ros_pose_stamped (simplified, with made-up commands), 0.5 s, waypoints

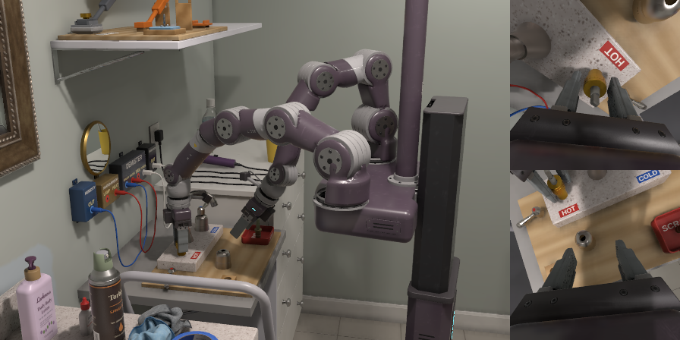R 401 -4 131, 59 -3 -81, -5 -100 0, 62. L 572 53 75, 1 0 -100, -67 74 -1, 43. Base. Camera -241 1446 782, 36 -89 -29, -93 -38 -1
right_pose: {position: {x: 0.4007, y: -0.0038, z: 0.1306}, orientation: {x: 0.951, y: -0.024, z: 0.308, w: 0.010}}
right_gripper: {position: 0.0624}
left_pose: {position: {x: 0.5724, y: 0.0530, z: 0.0754}, orientation: {x: -0.358, y: 0.934, z: -0.002, w: 0.003}}
left_gripper: {position: 0.0432}
base: {forward: 0.0000, left: 0.0000, turn_left: 0.000}

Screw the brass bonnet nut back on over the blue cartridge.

right_pose: {position: {x: 0.4007, y: -0.0034, z: 0.1307}, orientation: {x: 0.951, y: -0.024, z: 0.308, w: 0.010}}
left_pose: {position: {x: 0.5724, y: 0.0530, z: 0.0757}, orientation: {x: -0.356, y: 0.934, z: -0.003, w: 0.003}}
left_gripper: {position: 0.0000}
base: {forward: 0.0000, left: -0.0002, turn_left: 0.000}
